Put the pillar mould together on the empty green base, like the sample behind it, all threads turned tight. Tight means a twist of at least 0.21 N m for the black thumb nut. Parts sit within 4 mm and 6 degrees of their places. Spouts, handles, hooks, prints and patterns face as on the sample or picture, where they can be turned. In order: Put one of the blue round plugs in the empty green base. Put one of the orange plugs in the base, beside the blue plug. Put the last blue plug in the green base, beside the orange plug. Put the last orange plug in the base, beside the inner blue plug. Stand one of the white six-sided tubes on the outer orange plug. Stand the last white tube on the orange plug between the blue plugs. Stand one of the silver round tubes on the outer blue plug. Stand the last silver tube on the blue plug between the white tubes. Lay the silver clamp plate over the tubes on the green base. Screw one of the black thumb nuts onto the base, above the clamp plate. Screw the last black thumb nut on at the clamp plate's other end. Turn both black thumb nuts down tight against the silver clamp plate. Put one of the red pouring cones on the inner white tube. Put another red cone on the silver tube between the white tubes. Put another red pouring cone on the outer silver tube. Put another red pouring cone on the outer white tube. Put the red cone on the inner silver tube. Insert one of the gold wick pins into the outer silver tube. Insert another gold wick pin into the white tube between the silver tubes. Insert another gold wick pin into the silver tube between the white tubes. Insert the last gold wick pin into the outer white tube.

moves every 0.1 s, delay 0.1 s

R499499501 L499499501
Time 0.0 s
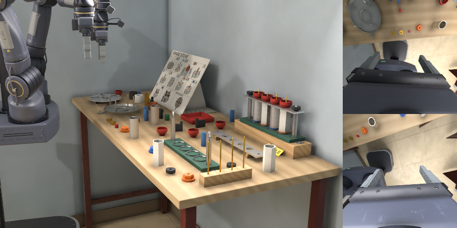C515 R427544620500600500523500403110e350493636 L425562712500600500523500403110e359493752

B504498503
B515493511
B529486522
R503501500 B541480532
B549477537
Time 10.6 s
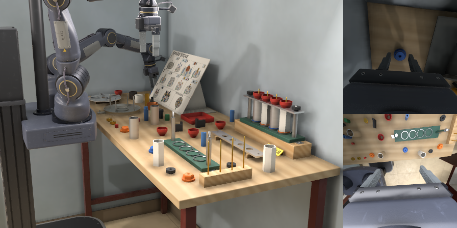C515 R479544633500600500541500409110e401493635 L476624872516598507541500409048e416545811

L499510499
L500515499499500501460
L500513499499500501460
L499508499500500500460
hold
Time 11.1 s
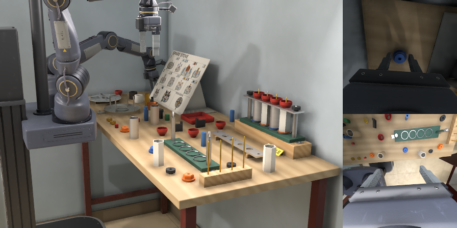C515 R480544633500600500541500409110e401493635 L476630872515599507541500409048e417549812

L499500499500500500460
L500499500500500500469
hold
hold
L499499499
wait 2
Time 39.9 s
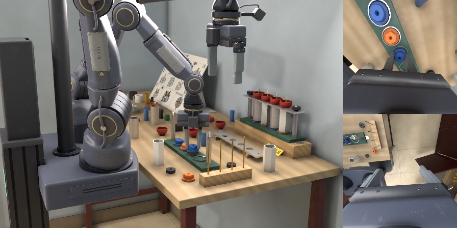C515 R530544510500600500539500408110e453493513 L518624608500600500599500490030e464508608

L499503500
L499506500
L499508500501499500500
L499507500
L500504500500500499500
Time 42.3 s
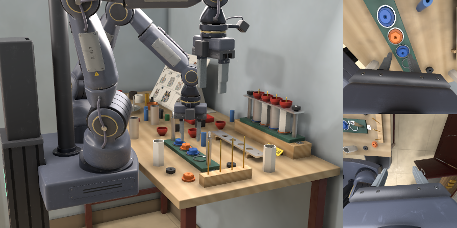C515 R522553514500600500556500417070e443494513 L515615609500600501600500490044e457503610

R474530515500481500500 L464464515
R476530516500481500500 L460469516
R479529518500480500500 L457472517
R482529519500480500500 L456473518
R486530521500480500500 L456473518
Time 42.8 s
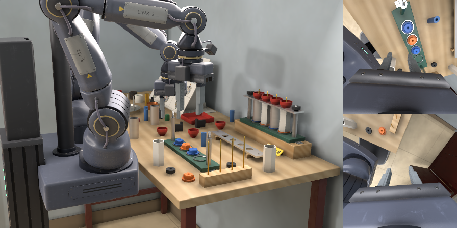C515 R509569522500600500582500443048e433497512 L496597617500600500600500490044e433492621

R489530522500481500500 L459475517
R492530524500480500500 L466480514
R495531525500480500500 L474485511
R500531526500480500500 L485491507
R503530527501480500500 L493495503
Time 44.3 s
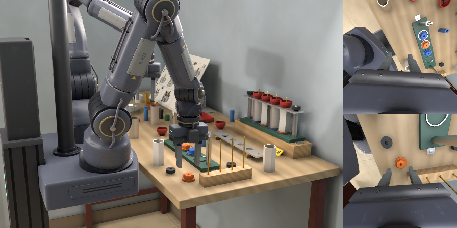C515 R512622559500600500594500533048e490499519 L476584626500600501600500490044e409491647

R499502500500500499500
hold
hold
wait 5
R499499500
hold
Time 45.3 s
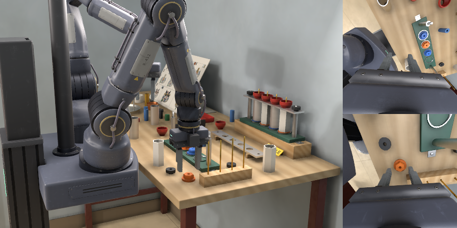C515 R512624559500600500594500534048e493500521 L475584626500600501600500490044e409491647

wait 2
R499501500
R499504500
R499511500
R499516501500501500460
R499514501500501500460
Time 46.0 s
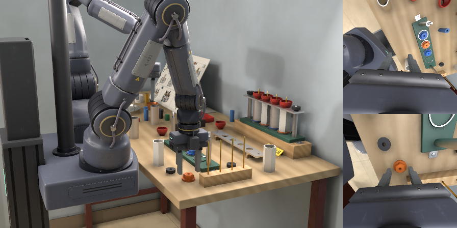C515 R512628559500600500594500534048e495501522 L475584626500600501600500490044e409491647

R499507500500500500460
R499502500
R499500500500500500462
hold
hold
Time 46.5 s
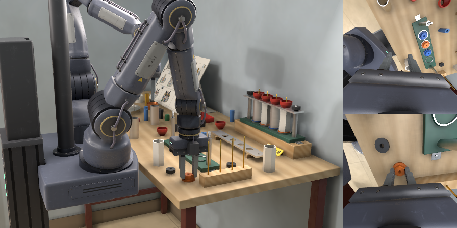C515 R512631560500600500594500533028e499503525 L475584626500600501600500490044e409491647

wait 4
R499498500
R499495501500501500500
R500487503
R501477505500502500500
R502466510500504500500
R503459514500505500500
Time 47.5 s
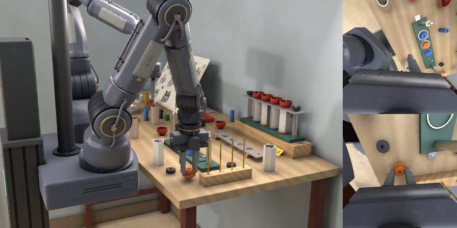C515 R512626561500600500595500532028e495501522 L476584626500600501600500490044e409491647

R505456519500507500500
R507458524500508500500
R510465531500511500500
R512472537500513500500
R512484539500514501500
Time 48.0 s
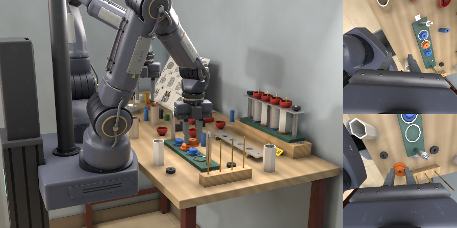C515 R516604572500600500598500518028e485497520 L475584625500600501600500490044e409491647

R512496538500514500500
R510515531500511500500
R508530524501509499500
R505540517501507499500
R503543513500505500500
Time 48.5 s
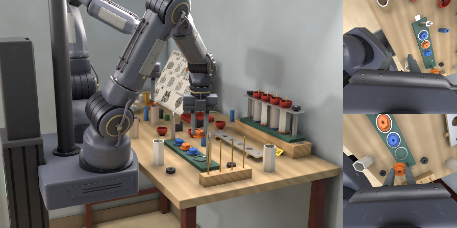C515 R522607590500600500600500496028e497501533 L476584626500600501600500490044e409491647

R502537510500503500500
R502527507500502499500
R501515504
R500507501501501500500
hold
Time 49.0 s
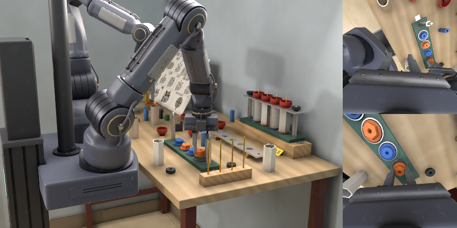C515 R524624595500600499599500490028e507508544 L475584626500600501600500490044e409491647

hold
hold
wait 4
R499501500
R499502500
R499505500500499499500e505504502
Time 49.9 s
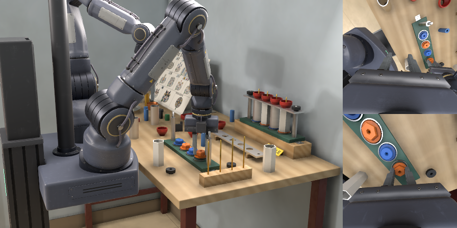C515 R524625595500600500599500489028e508508545 L475584626500600501600500490044e409491647

R499507500
R499506500
R499504499
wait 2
R499501500500500500514
hold
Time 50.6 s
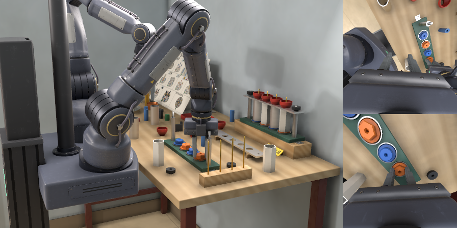C515 R524627595500600500600500490028e510510545 L475584626500600501600500490044e409491647

hold
hold
hold
hold
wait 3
R499496499
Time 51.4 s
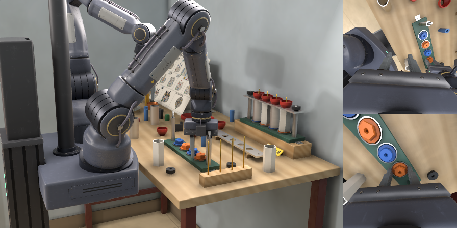C515 R524628595500600500600500490042e510510546 L475584626500600501600500490044e409491647

R500488499
R501479499500500500512
R505470498
R510463496
R519463493
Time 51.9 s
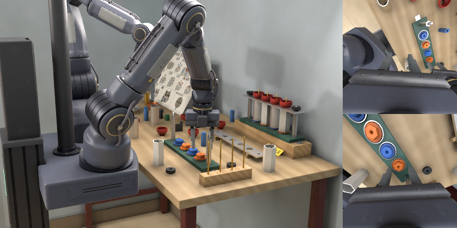C515 R525618595500600500600500490054e506507541 L475584626500600501600500490044e409491647

R528468491500499500500
R536480488
R542490486499499500500
R546496484499499500500
R548499484500499500500
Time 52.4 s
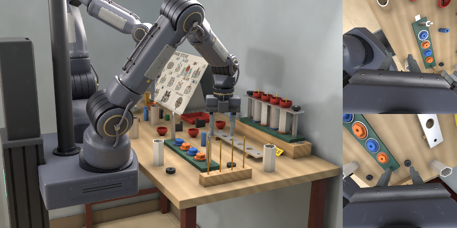C515 R543606589500600500600500492054e505506534 L476584626500600501600500490044e409491647

R549500483500499500500
R548500484500499499500
R545501485500499499500
R542502486500499499500
R534504489
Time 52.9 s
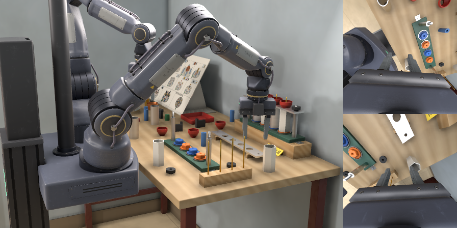C515 R571607579500600500600500494054e516516533 L476584626500600501600500490044e409491647

R526505491500499499500
R514504495
R506502498
R501500500
hold
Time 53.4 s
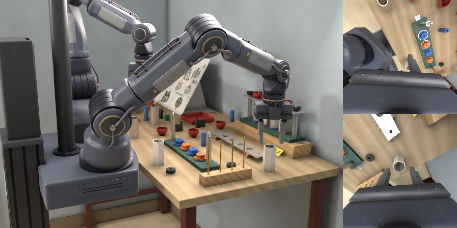C515 R579609577500600500600500495054e520520534 L476584625500600501600500490044e409491647

R499499500
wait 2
R499500500500499500500
R498501501500497500500
R498505502500494500500
R498510503500491501500
R498517502500493501500
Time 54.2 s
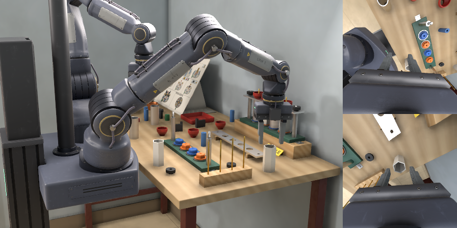C515 R579610577500600500600500499054e521520534 L475584626500600501600500490044e409491647

R499521501500497500460
R498517500500499500460
R499509500500499499460
hold
R499500500500500500460
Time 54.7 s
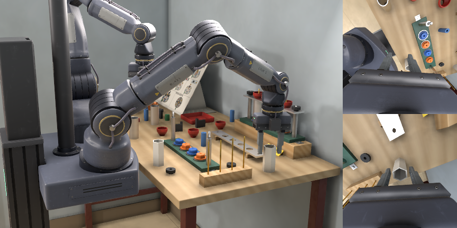C515 R578618578500600500600500507037e523524535 L476584626500600501600500490044e409491647

R499499500500501500490
R499499500500500500490
R499499500500500500490
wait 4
R499497500
R499494500
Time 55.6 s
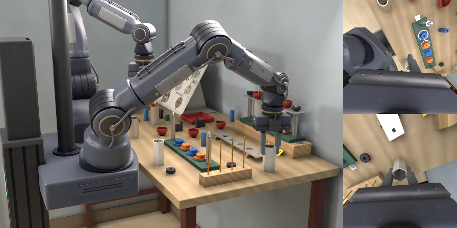C515 R578618578500600500600500506035e523524535 L476584626500600501600500490044e409491647

R497484501
R494473502
R488461503500501500500
R483454505
R476455507500502500500
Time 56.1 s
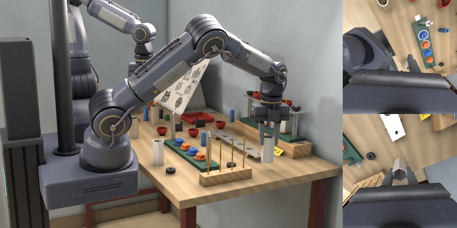C515 R576608579500600500600500506035e519519534 L476584626500600501600500490044e409491647

R470463509500503500500
R461475512500504500500
R453486514500504500500
R447494515500504501500
R445499517500504501500
